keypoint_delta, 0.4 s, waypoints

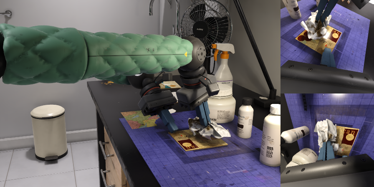R 181 320 816, 29 94 18, -78 34 -53, 2. L 97 363 864, 46 64 -62, -80 0 -59, 0. Camera 1144, 0 28 96, 100 1 0

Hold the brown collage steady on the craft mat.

R501519500496501497503498502 L501504499497502501497503501
